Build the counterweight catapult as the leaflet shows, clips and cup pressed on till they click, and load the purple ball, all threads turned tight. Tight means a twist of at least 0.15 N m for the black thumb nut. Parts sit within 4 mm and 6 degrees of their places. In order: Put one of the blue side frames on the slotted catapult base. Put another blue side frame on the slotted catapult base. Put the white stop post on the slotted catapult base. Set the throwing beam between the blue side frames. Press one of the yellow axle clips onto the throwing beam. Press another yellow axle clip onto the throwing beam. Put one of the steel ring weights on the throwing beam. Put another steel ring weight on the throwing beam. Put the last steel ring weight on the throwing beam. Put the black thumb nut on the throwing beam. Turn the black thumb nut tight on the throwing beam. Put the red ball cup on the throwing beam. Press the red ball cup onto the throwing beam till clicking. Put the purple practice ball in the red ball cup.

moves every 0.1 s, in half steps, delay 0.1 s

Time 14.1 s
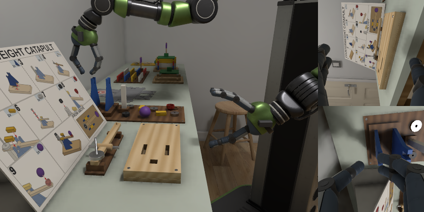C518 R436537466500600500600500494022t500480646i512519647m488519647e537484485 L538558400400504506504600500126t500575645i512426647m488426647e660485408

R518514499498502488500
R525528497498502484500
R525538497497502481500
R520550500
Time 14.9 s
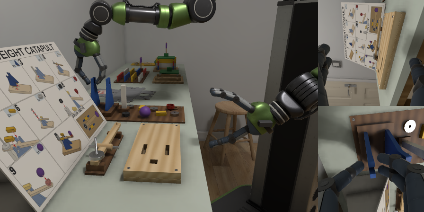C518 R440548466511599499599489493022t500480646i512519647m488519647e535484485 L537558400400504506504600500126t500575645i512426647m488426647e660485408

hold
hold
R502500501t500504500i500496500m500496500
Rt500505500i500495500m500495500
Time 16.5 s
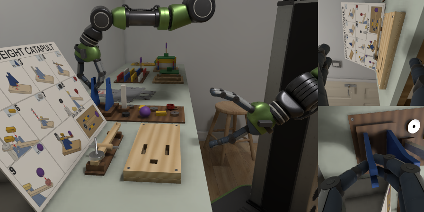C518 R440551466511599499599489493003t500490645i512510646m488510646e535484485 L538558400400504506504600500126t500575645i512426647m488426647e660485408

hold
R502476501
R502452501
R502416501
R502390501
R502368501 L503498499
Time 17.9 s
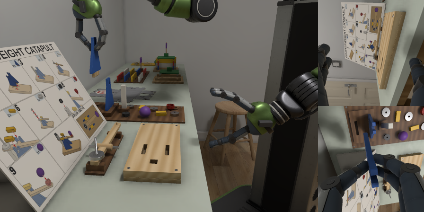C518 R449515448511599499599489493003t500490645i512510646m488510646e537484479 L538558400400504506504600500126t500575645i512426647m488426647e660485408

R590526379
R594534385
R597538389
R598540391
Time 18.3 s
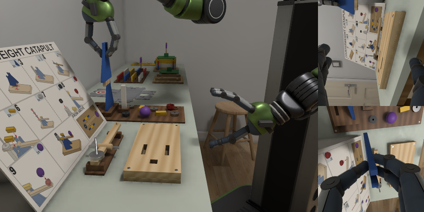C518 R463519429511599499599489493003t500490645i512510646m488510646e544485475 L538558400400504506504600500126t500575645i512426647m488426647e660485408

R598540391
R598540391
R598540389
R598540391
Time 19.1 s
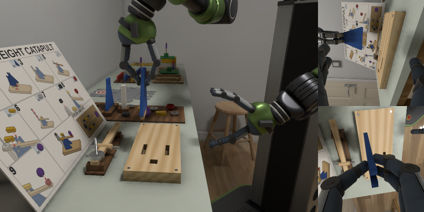C518 R494533394511599499599489494003t500490645i512510646m488510646e551484465 L538558400400504506504600500126t500575645i512426647m488426647e660485408

R572550422
R550550449
R527546472
R510532491
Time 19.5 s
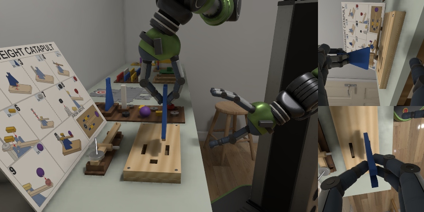C518 R505540382511599499599489494003t500490645i512510646m488510646e552482460 L538558400400504506504600500126t500575645i512426647m488426647e660485408

hold
hold
hold
R501498503
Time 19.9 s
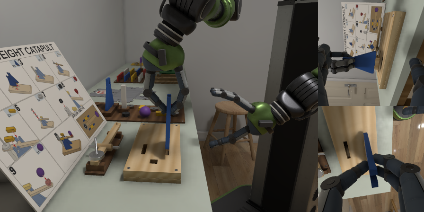C518 R506544381511599499599489494003t500490645i512510646m488510646e552482459 L538558400400504506504600500126t500575645i512426647m488426647e660485408

hold
hold
hold
R500498504
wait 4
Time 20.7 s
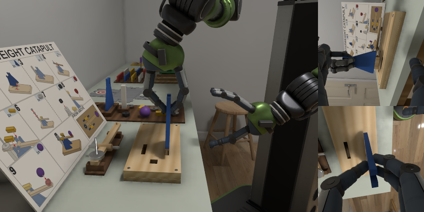C518 R506544382511599499599489494003t500490645i512510646m488510646e553483460 L538558400400504506504600500126t500575645i512426647m488426647e660485408

R500500500
hold
R500502500
R500504500
R500508500
R499510502
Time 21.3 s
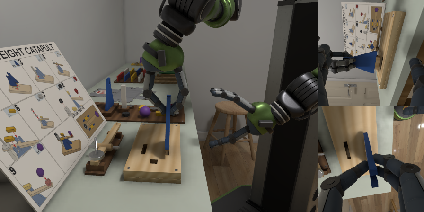C518 R505544381511599499599489494003t500490645i512510646m488510646e552482459 L538558400400504506504600500126t500575645i512426647m488426647e660485408

R501512503
R501514503
R501514503
R501514503
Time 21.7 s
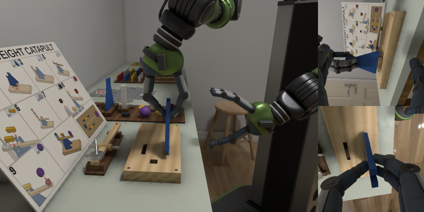C518 R505547381511599499599489494003t500490645i512510646m488510646e552482459 L538558400400504506504600500126t500575645i512426647m488426647e660485408

R502514501
R502514501
R502514501
R501514503
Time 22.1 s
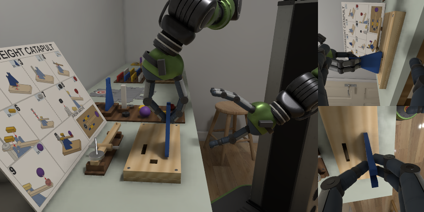C518 R505549381511599499599489494003t500490645i512510646m488510646e552482459 L538558400400504506504600500126t500575645i512426647m488426647e660485408

R501510503
hold
hold
hold
R501498503t500518492
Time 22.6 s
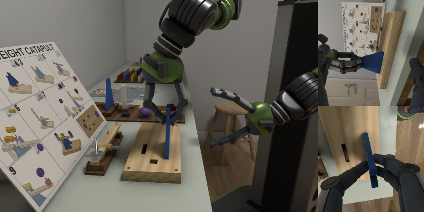C518 R505550381511599499599489494003t500490645i512510646m488510646e552482459 L538558400400504506504600500126t500575645i512426647m488426647e660485408

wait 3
Rt500511495i500489495m500489495
Rt500502499i500498499m500498499
Rt500499500i500501500m500501500
Rt500498500i500503500m500503500
Rt500497500i500503500m500503500
Rt500495500i500505500m500505500
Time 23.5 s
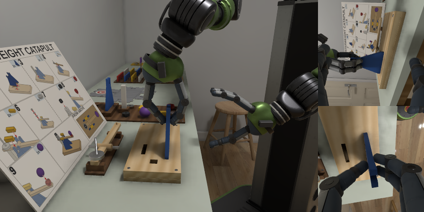C518 R505550381511599499599489494009t500487645i512513646m488513646e552482459 L538558400400504506504600500126t500575645i512426647m488426647e660485408

R500500500
hold
hold
Rt500499500
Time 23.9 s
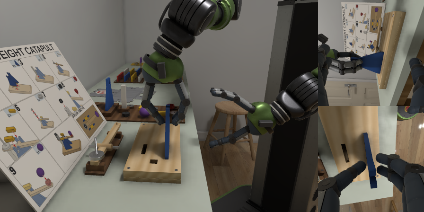C518 R505550381511599499599489494017t500483645i512517647m488517647e552482459 L538558400400504506504600500126t500575645i512426647m488426647e660485408

hold
R501498503
hold
hold
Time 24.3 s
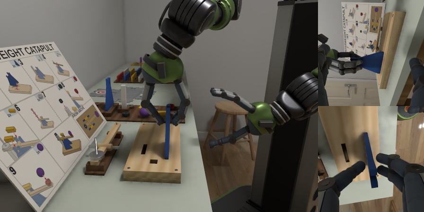C518 R505550381511599499599489494018t500482645i512517647m488517647e552482459 L538558400400504506504600500126t500575645i512426647m488426647e660485408

hold
hold
hold
hold
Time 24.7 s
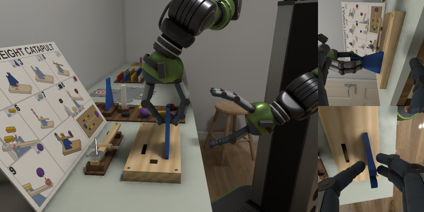C518 R505550381511599499599489494018t500482645i512517647m488517647e552482459 L538558400400504506504600500126t500575645i512426647m488426647e660485408

hold
R501480503
R501458503
R497426507
R490406518t500498500i500502500m500502500
R475404544
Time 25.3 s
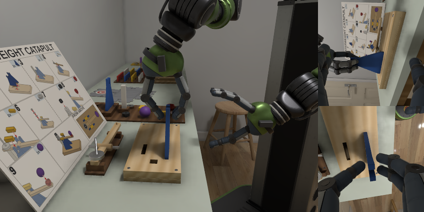C518 R505543382511599499599489494018t500482645i512517647m488517647e552483460 L538558400400504506504600500126t500575645i512426647m488426647e660485408

R458418574
R442448602
R432472617
R428490626
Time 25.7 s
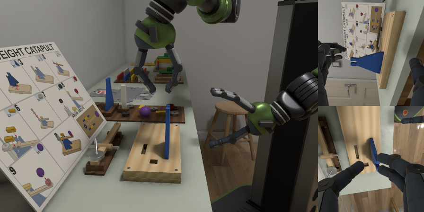C518 R498531392511599498599489494022t500480645i512519647m488519647e552485468 L538558400400504506504600500126t500575645i512426647m488426647e660485408

R427496628
R427498628502500501500
R426498625
R426500625
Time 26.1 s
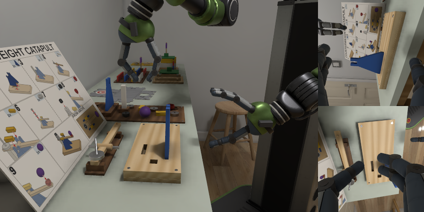C518 R486531412512599499599488494022t500480645i512519647m488519647e553487477 L538558400400504506504600500126t500575645i512426647m488426647e660485408

R426500625
R425500627
R427500628
R427498628
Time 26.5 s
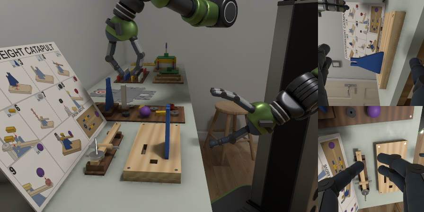C518 R474531431512599499599488494022t500480645i512519647m488519647e553488482 L538558400400504506504600500126t500575645i512426647m488426647e660485408

R428498626
R428498626
R429502622
R437514608
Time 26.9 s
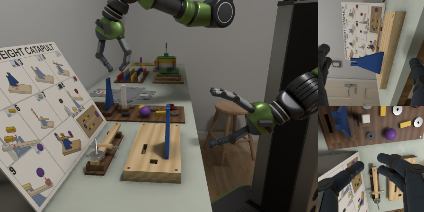C518 R462531451512599499599488494022t500480645i512519647m488519647e550488485 L538558400400504506504600500126t500575645i512426647m488426647e660485408

R450530588
R468540556502500501500
R483540530
R495528511
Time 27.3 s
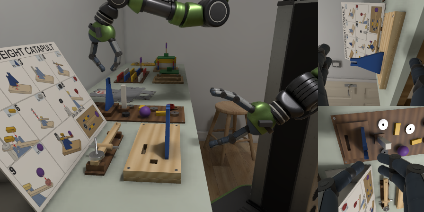C518 R454535464512599499599488493022t500480645i512519647m488519647e547487487 L538558400400504506504600500126t500575645i512426647m488426647e660485408

hold
R504506502
hold
hold
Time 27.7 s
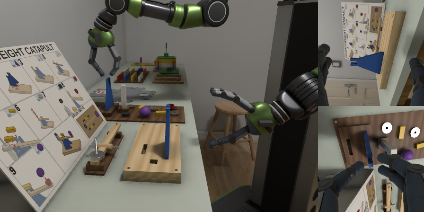C518 R453538465511599500599489493022t500480645i512519647m488519647e548487487 L538558400400504506504600500126t500575645i512426647m488426647e660485408

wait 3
R503498499
hold
hold
R503514499
R503532499
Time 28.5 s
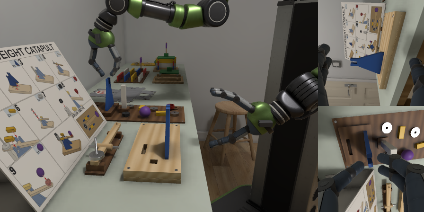C518 R454539464511599500599489493022t500480645i512519647m488519647e548487487 L538558400400504506504600500126t500575645i512426647m488426647e660485408

R503550499
R503558499
R502552501
R504544502
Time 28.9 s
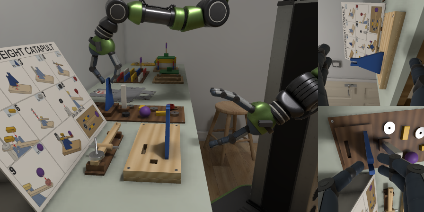C518 R454547464511599500599489493022t500480645i512519647m488519647e548487487 L538558400400504506504600500126t500575645i512426647m488426647e660485408

R504528502
hold
hold
Rt500504500i500496500m500496500
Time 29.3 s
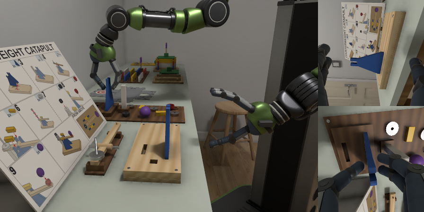C518 R454551464511599500599489493022t500480645i512519647m488519647e548487487 L538558400400504506504600500126t500575645i512426647m488426647e660485408

Rt500505500i500495500m500495500
Rt500505500i500495500m500495500
Rt500505500i500495500m500495500
Rt500505500i500495500m500495500
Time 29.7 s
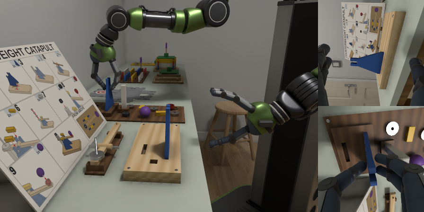C518 R454551464511599500599489493011t500486645i512513647m488513647e548487487 L538558400400504506504600500126t500575645i512426647m488426647e660485408

Rt500505500i500495500m500495500
Rt500501500i500494500m500494500
Rt500504498i500496498m500496498
Rt500513494i500491496m500491496
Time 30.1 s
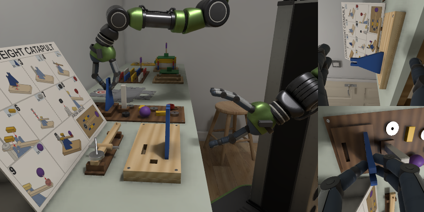C518 R454551464511599500599489493006t500487646i512510647m488510647e548487487 L538558400400504506504600500126t500575645i512426647m488426647e660485408

Rt500521489i500487493m500487493
Rt500521489i500485493m500485493
Ri500484492m500484492
hold
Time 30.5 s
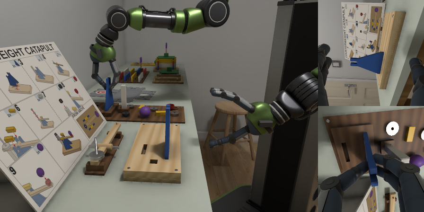C518 R454551464511599500599489493003t500489644i512510646m488510646e548487487 L538558400400504506504600500126t500575645i512426647m488426647e660485408

hold
R500476500
R500454500
R502420494
R509402484
R525412452
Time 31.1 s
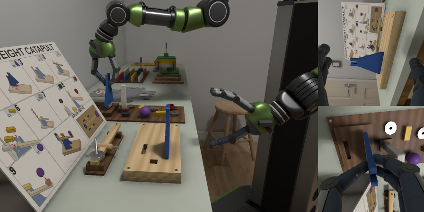C518 R454543464511599500599489493003t500489644i512510646m488510646e548487487 L538558400400504506504600500126t500575645i512426647m488426647e660485408

R540438415
R552470385
R559490371
R561500365
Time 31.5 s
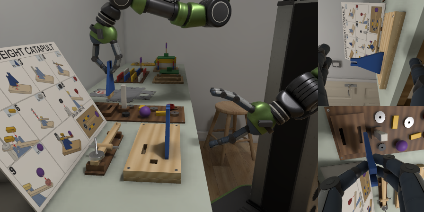C518 R460534451511599500599489493003t500489644i512510646m488510646e550488484 L538558400400504506504600500126t500575645i512426647m488426647e660485408

R562504363498502499500
R562504363
R562506363
R562506363
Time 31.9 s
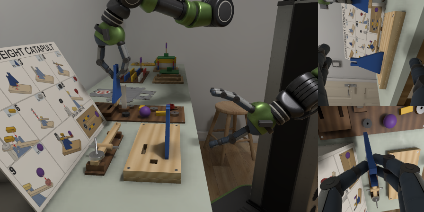C518 R469535430511599500599489493003t500489644i512510646m488510646e550487479 L538558400400504506504600500126t500575645i512426647m488426647e660485408

R562506363
R562504363
R561504365
R561504365
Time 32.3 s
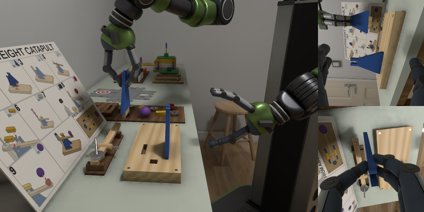C518 R479536408511599500599489493003t500489644i512510646m488509646e548485470 L538558400400504506504600500126t500575645i512426647m488426647e660485408

R560506367
R555516380
R546526400
R532534435
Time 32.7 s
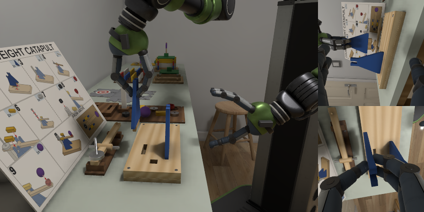C518 R488538388511599500599489493003t500489644i512510646m488509646e546481458 L538558400400504506504600500126t500575645i512426647m488426647e660485408

R517536466
R507528488
hold
hold
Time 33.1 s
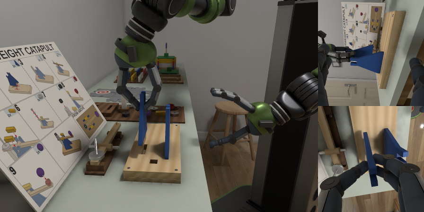C518 R491543381511599499599489493003t500489644i512510646m488509646e546479455 L538558400400504506504600500126t500575645i512426647m488426647e660485408

hold
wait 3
R500498504
hold
hold
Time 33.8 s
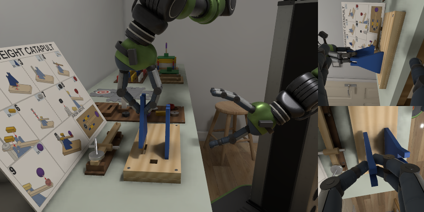C518 R491543381511599499599489493003t500489644i512510646m488509646e546479455 L538558400400504506504600500126t500575645i512426647m488426647e660485408

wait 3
R504500502
R506502502
hold
R503506503
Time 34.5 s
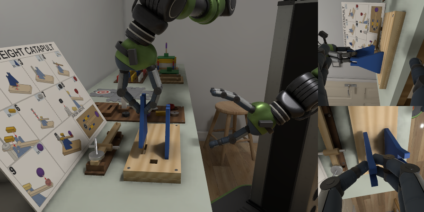C518 R491544382511599499599489493003t500489644i512510646m488509646e546479455 L538558400400504506504600500126t500575645i512426647m488426647e660485408

R501508503
R501512503
R501514503t500519491
R502514501
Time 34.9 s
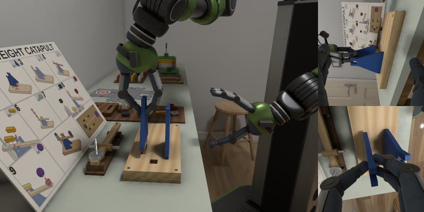C518 R491545382511599499599489493003t500489644i512510646m488509646e546479455 L538558400400504506504600500126t500575645i512426647m488426647e660485408

R502514501
R502514501
R501514503
R501514503
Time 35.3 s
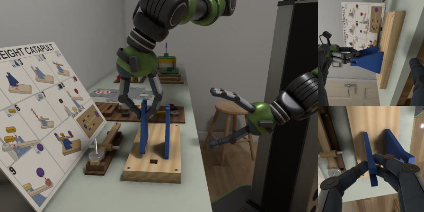C518 R492548382511599499599489493003t500489645i512509646m488509646e546479455 L538558400400504506504600500126t500575645i512426647m488426647e660485408

R501514503
R501512503
hold
hold
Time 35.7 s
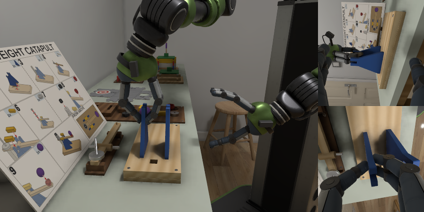C518 R491550382511599499599489493003t500489645i512509646m488509646e546479455 L538558400400504506504600500126t500575645i512426647m488426647e660485408

hold
Rt500515493i500487494m500487494
Rt500506498i500495498m500495498
Rt500499500i500501500m500501500
Rt500498500i500502500m500502500
Rt500497500i500503500m500503500
Rt500496500i500504500m500504500
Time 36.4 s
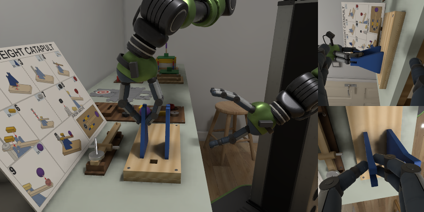C518 R492550382511599499599489493008t500487645i512512647m488512647e546479455 L538558400400504506504600500126t500575645i512426647m488426647e660485408

Rt500495500i500505500m500505500
Rt500497500
hold
hold
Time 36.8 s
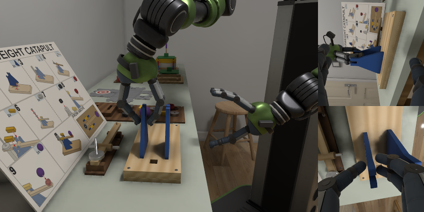C518 R492550382511599499599489493017t500483645i512516647m488516647e546479455 L538558400400504506504600500126t500575645i512426647m488426647e660485408

hold
hold
Rt500499501
R500492500
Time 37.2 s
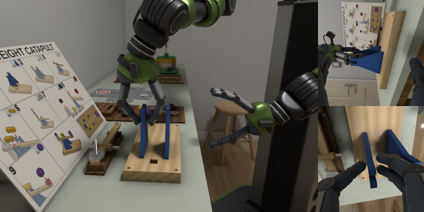C518 R492551382511599499599489493017t500483645i512517647m488517647e546479455 L538558400400504506504600500126t500575645i512426647m488426647e660485408

R500474500
R499448502
R499418508
R495404528500502500500t500495500i500505500m500505500
